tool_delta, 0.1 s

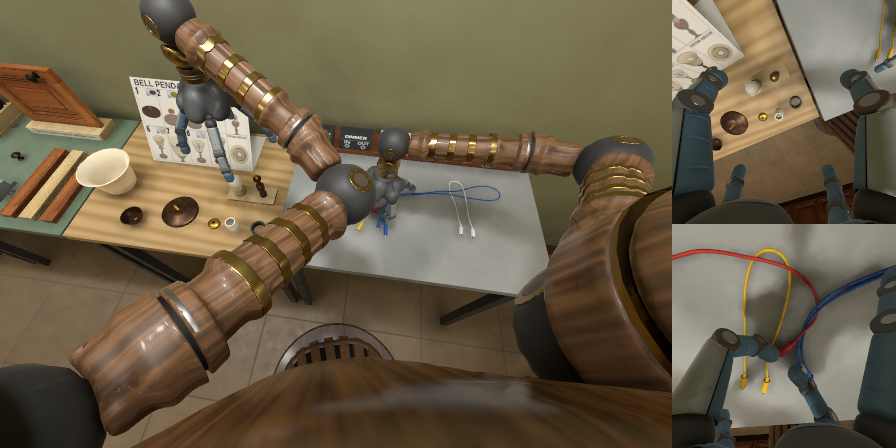R 135 769 479, -2 100 -2, 47 -1 -88, 24, tips 0 -22 163, 146 0 158, 0 22 163, -145 0 158. L -277 512 514, 0 100 0, 98 0 18, 195, tips 0 110 179, 110 0 179, 0 -110 179, -110 0 179. Base. Camera 799, 0 88 47, 100 0 0

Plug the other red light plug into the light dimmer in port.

R504501521500498501501t500500500i500500500m500501500r500500500 L500500500
